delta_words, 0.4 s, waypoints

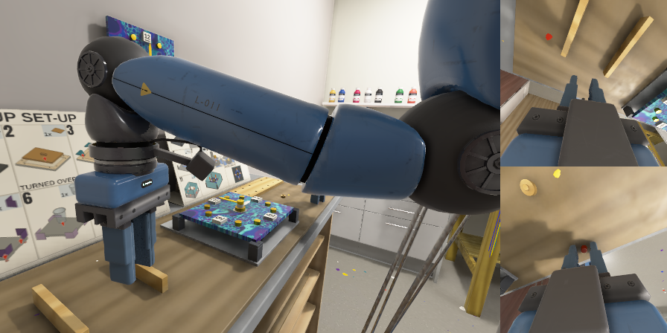R 241 258 750, 0 100 0, 74 0 67, 25. L -138 188 264, 1 100 0, 25 0 97, 25. Base. Camera 1136, 1 21 98, 100 -5 0

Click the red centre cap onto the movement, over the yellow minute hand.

R down 2 close 25 L right 1 tipaway 0 B500500500
